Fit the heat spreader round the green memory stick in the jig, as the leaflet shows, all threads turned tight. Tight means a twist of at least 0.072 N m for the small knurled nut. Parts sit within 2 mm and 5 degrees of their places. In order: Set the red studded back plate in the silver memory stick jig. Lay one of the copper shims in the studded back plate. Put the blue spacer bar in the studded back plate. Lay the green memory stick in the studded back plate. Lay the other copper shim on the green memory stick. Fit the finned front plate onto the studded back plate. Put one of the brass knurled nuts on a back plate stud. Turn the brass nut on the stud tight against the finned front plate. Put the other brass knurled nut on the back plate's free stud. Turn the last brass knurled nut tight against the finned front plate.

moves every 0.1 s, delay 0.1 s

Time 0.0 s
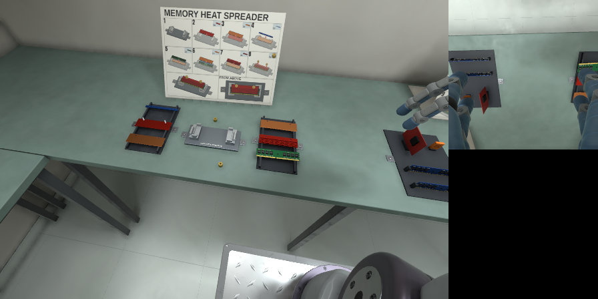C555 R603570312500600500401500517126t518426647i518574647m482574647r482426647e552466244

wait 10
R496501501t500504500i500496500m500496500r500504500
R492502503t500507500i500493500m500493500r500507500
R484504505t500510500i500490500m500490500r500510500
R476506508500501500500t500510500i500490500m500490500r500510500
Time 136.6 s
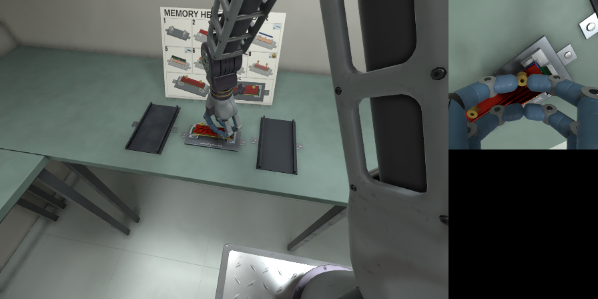C555 R497628357500600500576500435009t519487631i518512631m482507630r482493630e520492303

R508500498500442500500t500497499i500503499
R509500500500441500500m500505501r500495501
R509500502500441500500t500501500
R508500504500441501500
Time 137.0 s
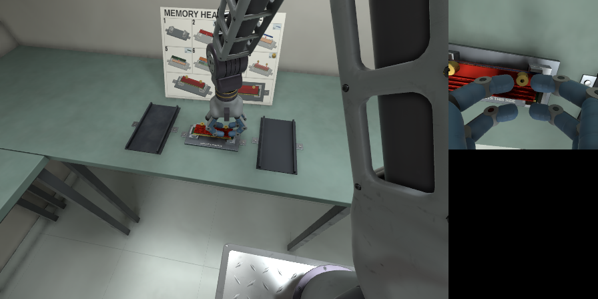C555 R501628357500600500597500524017t519483630i518516630m482515630r482485630e522491302

R507500505500440501500m500501500
R506501507500440500500
R504500508500441500500
R502500509500441500500
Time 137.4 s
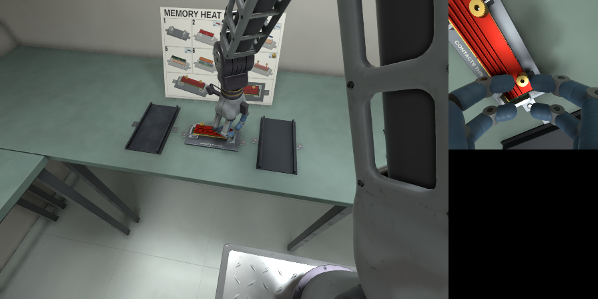C555 R504628359500600500552500586016t519484631i518516630m482516631r482485631e524492303

R500500509500441500500
R499500509500441500500
R497500508500441500500
R495500507500440500500
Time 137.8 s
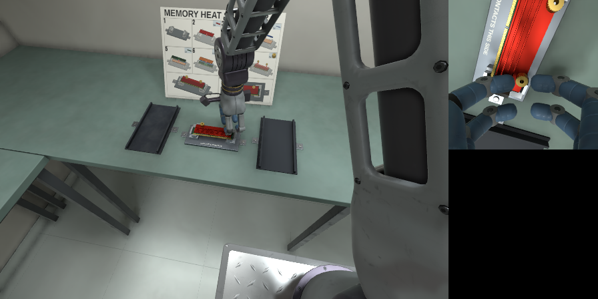C555 R504628363500600500466500594016t519484631i518516630m482516631r482485631e524493305

R493500505500440500500
R492500504500441500500
R491500503500441500500
R490500500500441501500
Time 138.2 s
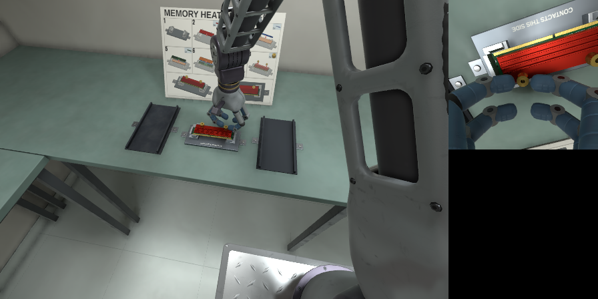C555 R501628365500600500405500532016t519484631i518516630m482516631r482485631e523495306

R491500498500441501500
R492500497500441500500
R493500495500441500500
R494500493500441500500
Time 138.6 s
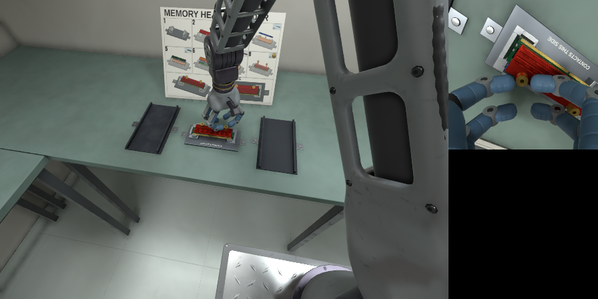C555 R497628365500600500415500447016t519484631i518516630m482516631r482485631e521495306

R496500492500441500500
R497500491500442500500
R499500492500451500500
R500500495500463500500
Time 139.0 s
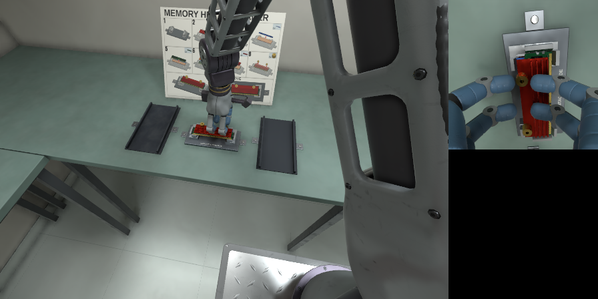C555 R495628361500600500497500400016t519484631i518516630m482516631r482485631e519494304

R501500497500479500500
hold
R500500500500499500500
hold
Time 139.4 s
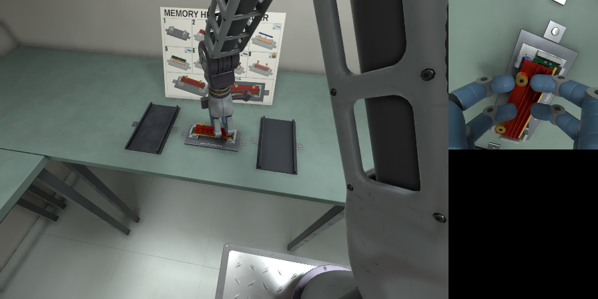C555 R496628360500600500523500403016t519484631i518516630m482516631r482485631e519493304

Rt500502499i500499500m500498500r500502500
Rt500505499i500495500m500495500r500505500
Rt500505500
Rt500504500i500495500m500495500r500505500
Rt500498500i500495500m500495500r500505500
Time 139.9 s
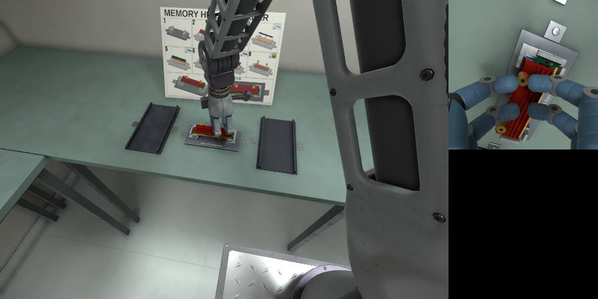C555 R496628360500600500523500403009t519488631i518512631m482512631r482489631e519493304

R500501500i500500499m500495500r500505500
Rm500495500r500505500
Rt500501499i500498499m500499499r500501499
Rt500504498i500494498m500497497r500503497
Rt500506497i500491496m500494495r500506495
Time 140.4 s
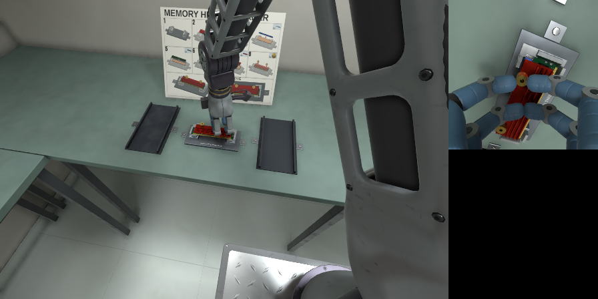C555 R496628360501600500523500403008t519487630i518511630m482507630r482494630e519494304

Rt500506497i500490495m500493495r500507495
hold
Rm500494497r500506497
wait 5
R500500501500501500500
R499500502500509500500
R499501503500519500500
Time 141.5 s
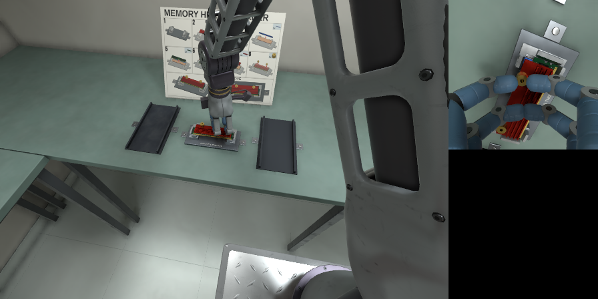C555 R495628360501600500517500402008t519487630i518511631m482506629r482494629e519494304

R500501505500531500500
R501500507500543500500
R502500508500552500500
R504501508500557500500
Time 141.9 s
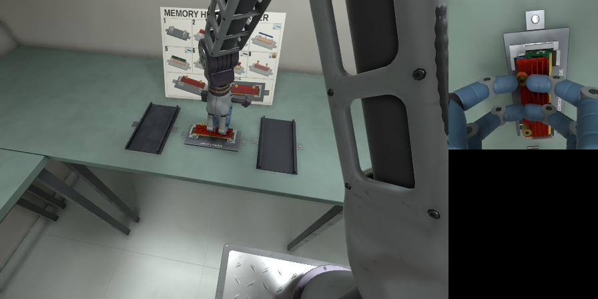C555 R496628362500600500468500405008t519487630i518511631m482506629r482494629e519494305

R506501507500559500500
R507500506500559500500
R508500504500559500500
R509500502500559500500
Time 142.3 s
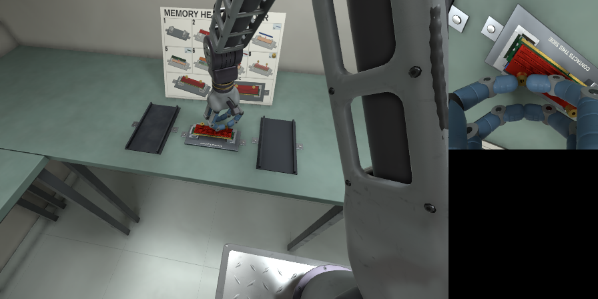C555 R498628365500600500407500464008t519487630i518511631m482506629r482494629e521495306

R509500500500559500500
R509500498500559499500
R508500496500559499500
R507500494500559500500
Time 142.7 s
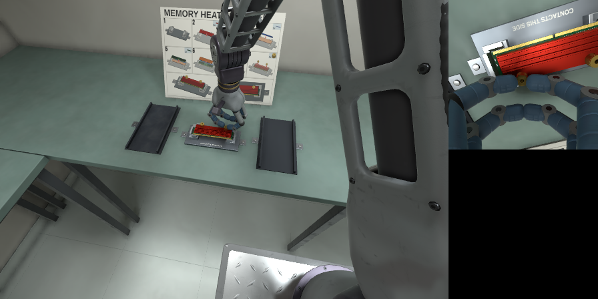C555 R502628365500600500414500550008t519487630i518511631m482506629r482494629e523495307

R505500493500559500500
R504500492500559500500
R502500491500559499500
R500500491500559499500
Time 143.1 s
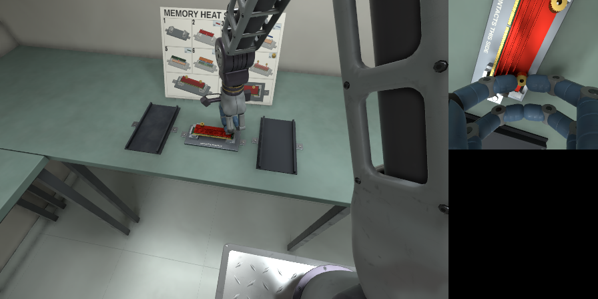C555 R504628361500600500496500600008t519487630i518511631m482506629r482494629e524493305

R497500491500559500500
R495500492500559500500
R494500493500559500500
R492500494500559500500
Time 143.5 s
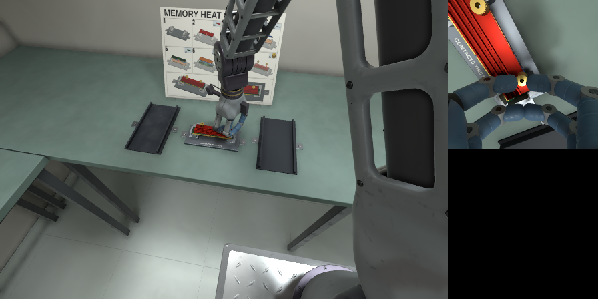C555 R503628358500600500567500574008t519487630i518511631m482506629r482494629e524492303

R491500496500559500500
R490500498500559499500
R490500500500559499500
R490500502500558500500
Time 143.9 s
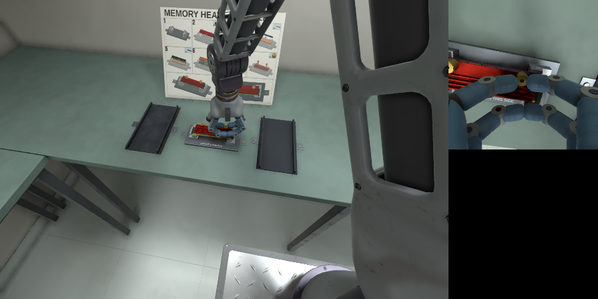C555 R499628357501600500599499484008t519487630i518511631m482506629r482494629e521492302

R491500503500554500500
R493500504500547500500
R495500504500536500500
R497500503500525500500
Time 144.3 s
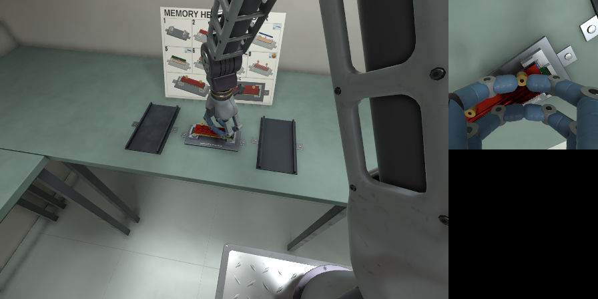C555 R497628358500600500569500427008t519487630i518511631m482506629r482494629e520492303

R498500502500513500500
hold
hold
R500500500500496500500t500504498i500492496m500495498r500505498
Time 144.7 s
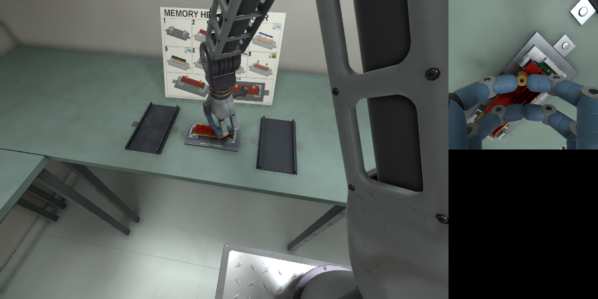C555 R496628358500600500555500417008t519487630i518511631m482506629r482494629e520493303

R500500499500492500500t500502499i500497499m500498499r500502499
R502500498500481500500t500499500i500501500m500501500r500499500
R503500497500468500500
R506500497500455500500t500498500i500501500m500501500r500499500
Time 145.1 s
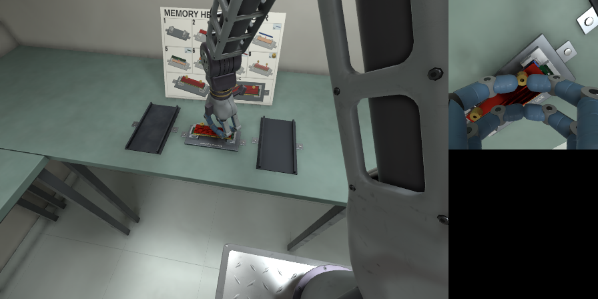C555 R497628358500600500571500430009t519487630i518512631m482507630r482493630e520493303

R508500497500446501500t500498500i500502500m500501500r500499500
R509500498500442501500t500497500i500503500m500505500r500495500
R509500499500441500500t500497500i500504499m500507500r500492500
R509500502500440500500t500499500m500507501r500493501
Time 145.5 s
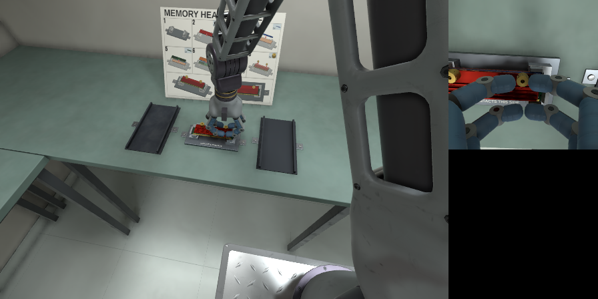C555 R500628357500600500600500503014t519484630i518514631m482510629r482491630e522492302

R508500504500440500500r500495501
R507500506500441500500
R506500507500441500500
R504501508500441500500
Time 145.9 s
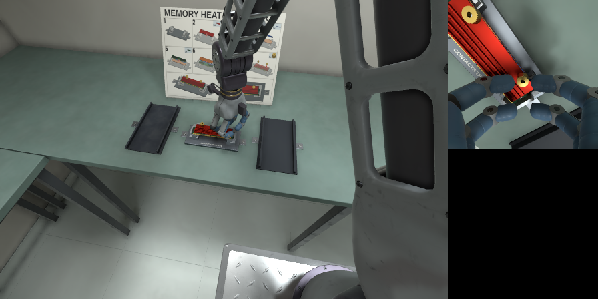C555 R503628359500600500560500580017t519484630i518516630m482515630r482485630e523492303

R502500508500441501500
R500500509500441501500
R498500509500441500500
R496500508500440500500
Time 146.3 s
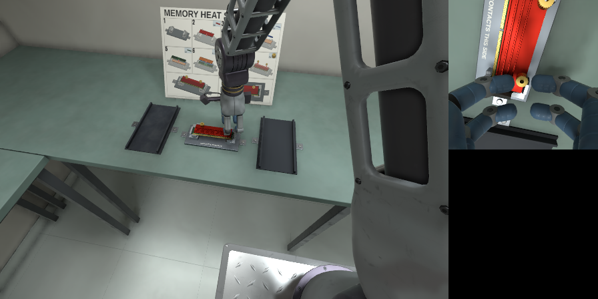C555 R504628363500600500466500594017t519484630i518516630m482515630r482485630e524493305

R495500507500440500500
R493500506500441500500
R492500504500441500500
R491500502500441500500
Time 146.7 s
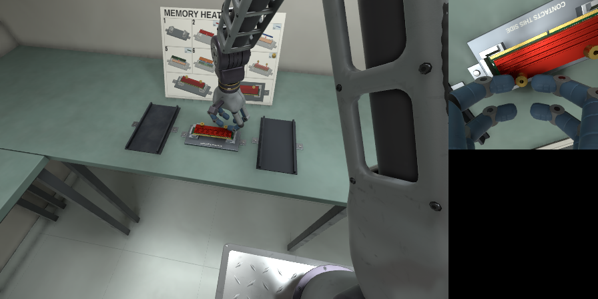C555 R501628365500600500409500542017t519484630i518516630m482515630r482485630e523495307

R491500500500441500500
R491500498500441500500
R492500496500441501500
R493500495500440501500
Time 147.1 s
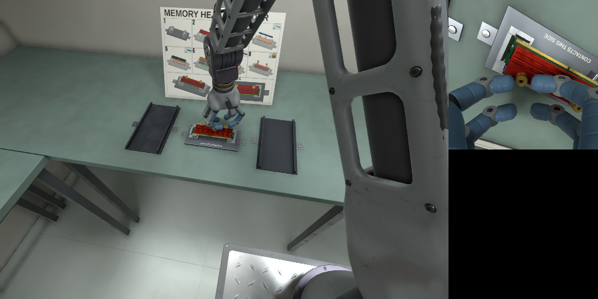C555 R498628365500600500410500456017t519484630i518516630m482515630r482485630e521495306

R494500493500440500500
R496500492500441500500
R498500492500443500500
R499500493500451500500
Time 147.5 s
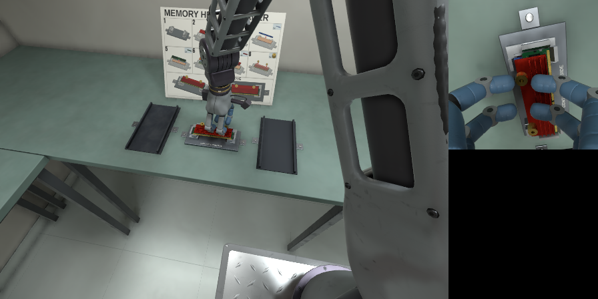C555 R496628361500600500488500401017t519484630i518516630m482515630r482485630e519494305

R500500494500462500500
R501500497500479500500
R500500499
hold
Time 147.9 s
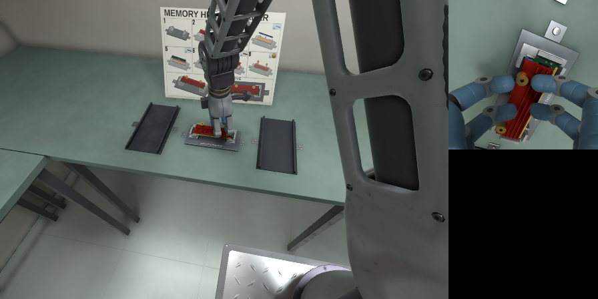C555 R495628360500600500524500403017t519484630i518516630m482515630r482485630e519494304

hold
Rt500503500i500499500m500498500r500502500
Rt500506500i500496500m500495500r500505500
R501500500
Rt500504500i500496500m500495500r500505500
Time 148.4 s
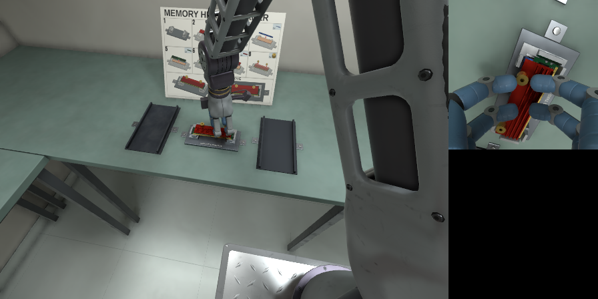C555 R495628360500600500523500403010t519488631i518514630m482512631r482488631e519494304

Rt500498500i500495500m500495500r500505500
Rm500495500r500505500
Ri500501500m500495500r500505500
Rt500501499i500499499m500499499r500501499
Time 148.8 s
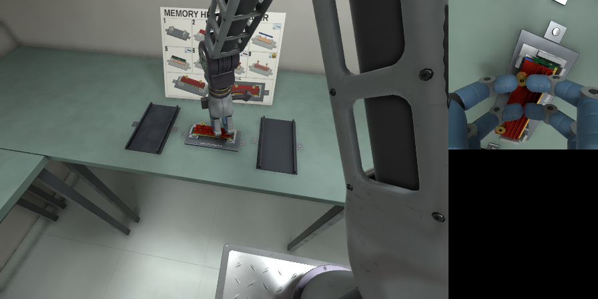C555 R496628360500600500523500403008t519487631i518511631m482507631r482492631e519494304

Rt500504498i500496497m500497497r500503497
Rt500507497i500492496m500493495r500507495
Ri500491496
hold
hold
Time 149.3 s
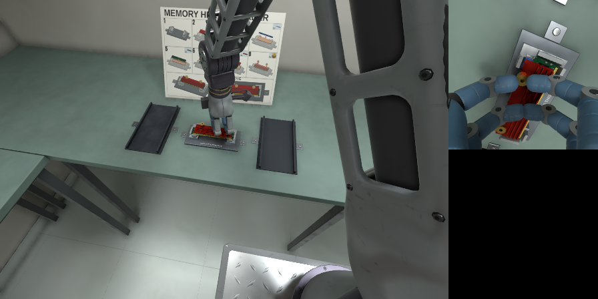C555 R496628360500600500523500403007t519488631i518511631m482506629r482494629e519494304

hold
Ri500491495
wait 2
R500501500
R500501500500501500500
R499501501500508500500
R499501503500518500500
R500501505500532500500
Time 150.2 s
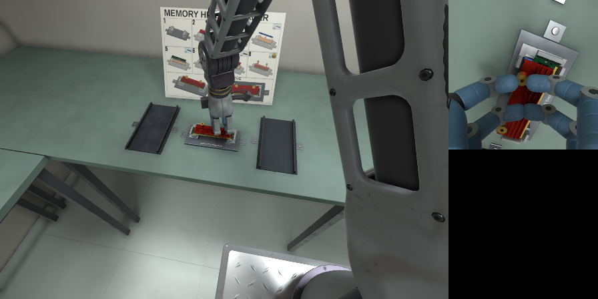C555 R496628360501600500519500402007t519488631i518511631m482506629r482494629e519494304

R501501507500544500500
R502501508500551500500
R503501508500555500500
R505501507500557500500
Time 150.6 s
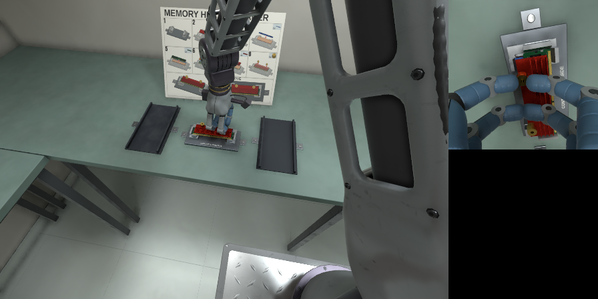C555 R496628363501600500451500413007t519488631i518511631m482506629r482494629e520495306

R507501506500557500500
R508501504500557500500
R508501502501557500500
R509501501501557500500
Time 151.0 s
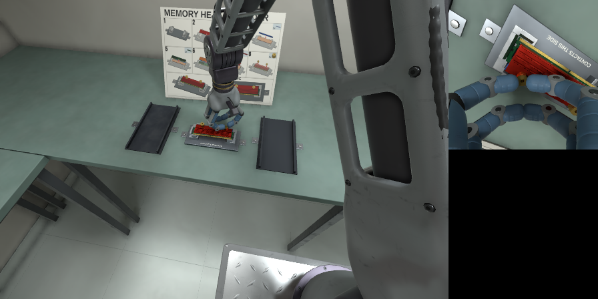C555 R498628365500600499405500470007t519488631i518511631m482506629r482494629e521495307

R509501499500556500500
R508501497500556500500
R507501496500556500500
R506501495500552500500
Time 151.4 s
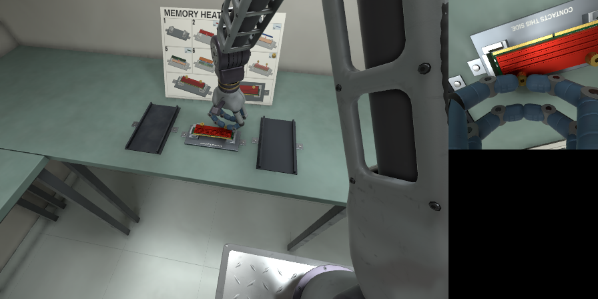C555 R502628365500600500414500551007t519488631i518511630m482506629r482494629e523495307

R504500494500547500500
R503500495500536499500
R501501497500525499500
R500501498500513500500
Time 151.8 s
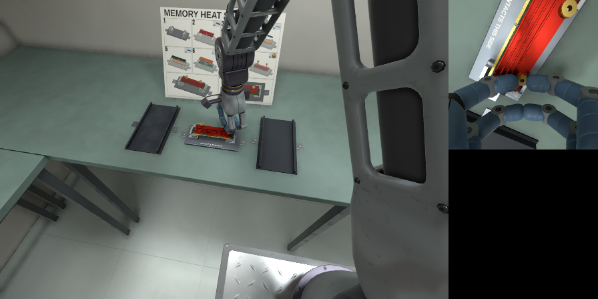C555 R504628363500600500466500594007t519488631i518511631m482506629r482494629e524493305

R500501500
hold
hold
R500501501500497500500t500503498i500495497m500497498r500503498
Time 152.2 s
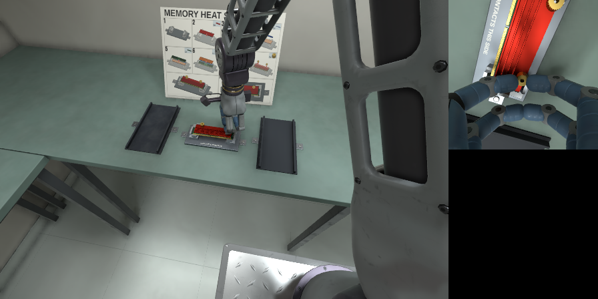C555 R504628362500600500477500597007t519488631i518511630m482506629r482494629e524493305

R499501501500492500500t500499500i500499500m500499500r500501500
R499500503500481500500i500501500m500501500r500499500
R498500504500470500500t500499500
R497500505500461500500t500499500i500502500m500501500r500499500
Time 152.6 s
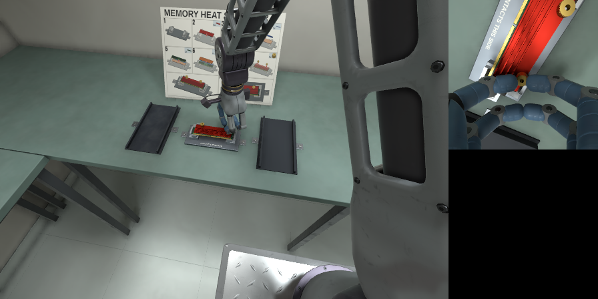C555 R504628363500600500458500591008t519487631i518511631m482507630r482493630e524493306

R495500505501456500500t500497500i500504500m500505500r500495500
R494500505501454500500t500496500i500505500m500508501r500492501
R493500504500454500500t500498500i500503500
R493500503500454500500
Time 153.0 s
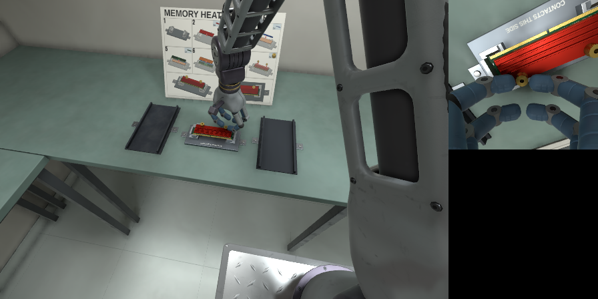C555 R501628365500600500408500538016t519484631i518516631m482513630r482487630e523495307

R493500501500454500500
R493500499500453500500m500501500r500499500
R493500498500454500500m500501500
R494500498500459500500
